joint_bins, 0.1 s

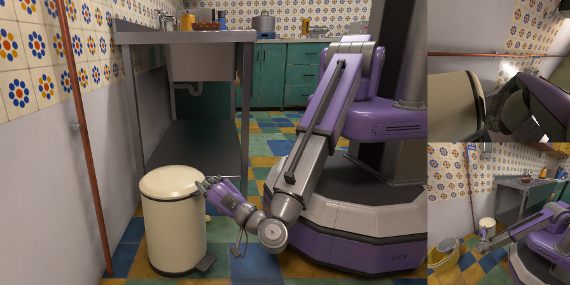R joints -44 55 164 -101 -103 83, 565 184 323, 27 -94 -21, 66 2 75, 28, tips 15 15 122, 15 80 123, 7 36 87, -9 32 79, -18 32 70. Torso joints 165. Camera 631 865 714, -13 -93 -34, -99 14 -2

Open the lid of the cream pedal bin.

132 126 127 127 130 131 77 128 128 128 128 128 128 128 128 128 128 128 128 128 128 128 128
